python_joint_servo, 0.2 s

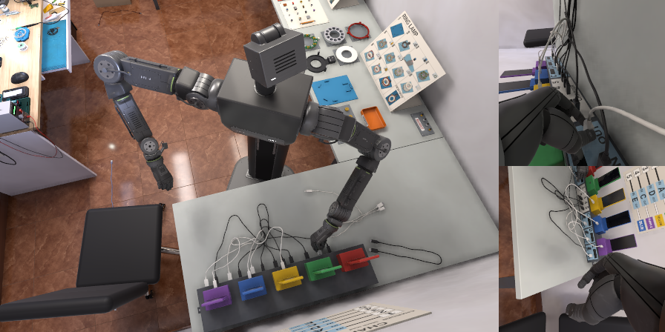R joints 2 101 -54 128 143 7 -113, 334 -342 966, 39 -18 -90, 42 91 1, 15, tips 13 20 105, 13 59 105, 6 37 62, -8 34 55, -18 33 50. L joints -31 46 -8 100 58 -6 -82, 372 358 823, 63 37 -69, -48 87 3, 3, tips 16 -29 104, 13 -51 105, 6 -38 53, -9 -36 47, -18 -35 43. Torso joints 857. Base. Camera 585 119 2103, -36 -12 -93, -30 95 -1
right.servo_j([0.029, 1.767, -0.949, 2.235, 2.501, 0.117, -1.978])
right.gripper.move(0.015)
right.move_thumb(0.013, 0.020, 0.105)
right.move_index(0.013, 0.059, 0.105)
right.move_middle(0.006, 0.037, 0.062)
right.move_ring(-0.008, 0.034, 0.055)
right.move_little(-0.018, 0.033, 0.050)
left.servo_j([-0.537, 0.797, -0.138, 1.737, 1.009, -0.103, -1.439])
left.gripper.move(0.003)
left.move_thumb(0.016, -0.029, 0.104)
left.move_index(0.013, -0.051, 0.105)
left.move_middle(0.006, -0.038, 0.053)
left.move_ring(-0.009, -0.036, 0.047)
left.move_little(-0.018, -0.035, 0.043)
torso.move(0.857)
base.move(0.000, 0.000, 0.000)

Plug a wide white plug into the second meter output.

right.servo_j([-0.005, 1.768, -0.915, 2.236, 2.522, 0.121, -1.994])
right.move_middle(0.006, 0.036, 0.061)
right.move_little(-0.018, 0.033, 0.049)
left.servo_j([-0.503, 0.812, -0.157, 1.712, 1.018, -0.105, -1.438])
left.gripper.move(0.000)
left.move_thumb(0.018, -0.063, 0.085)
left.move_index(0.021, -0.017, 0.084)
left.move_ring(-0.009, -0.037, 0.047)
